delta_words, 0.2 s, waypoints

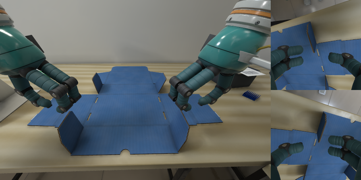R 121 157 171, -24 97 0, -92 -23 -33, 43, tips 0 -31 130, 12 29 130, -12 29 130. L -162 157 165, 24 97 0, -93 23 29, 44, tips 0 31 129, 12 -30 130, -12 -30 130. Base. Head 0 34. Camera 1045, 0 57 82, 100 0 0

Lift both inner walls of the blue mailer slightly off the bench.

R right 36 down 6 away 28 tipnear 1 cw 7 tipright 2 open 1t500500500i500500500m500500500 L left 36 down 6 away 26 tipnear 1 ccw 6 tipleft 2 open 1t500500500i500500500m500500500 E501500
